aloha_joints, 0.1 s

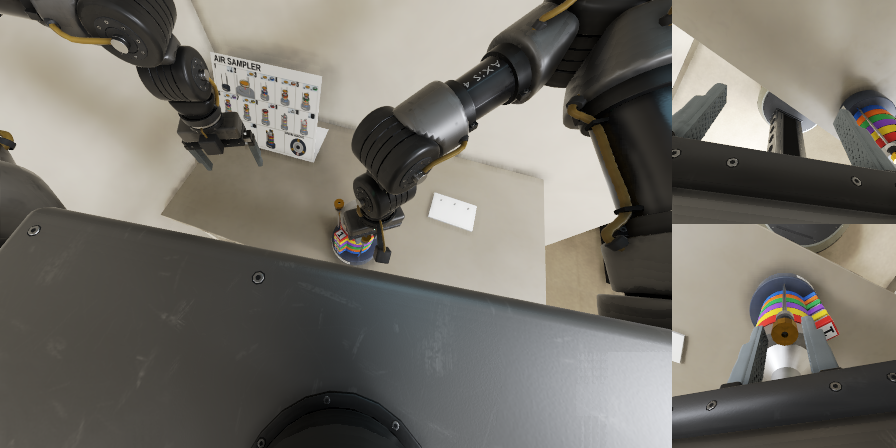R joints 102 -6 -110 130 -66 -5 -165, 305 -23 247, 0 0 -100, -47 88 0, 36. L joints 116 49 -119 133 -72 6 7, 400 320 317, 0 0 -100, 29 -96 0, 110. Torso joints 879. Base. Camera 108 12 751, 39 8 -92, 20 -98 0
[2.030, 0.863, -2.081, 2.321, -1.261, 0.112, 0.128, 1.00, 1.772, -0.108, -1.924, 2.269, -1.154, -0.080, -2.882, 0.33, 0.879, 0.000, 0.000, 0.000]

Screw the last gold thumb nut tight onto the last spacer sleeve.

[2.030, 0.863, -2.081, 2.321, -1.261, 0.112, 0.128, 1.00, 1.772, -0.108, -1.924, 2.268, -1.154, -0.080, -2.883, 0.00, 0.879, 0.000, 0.000, 0.000]
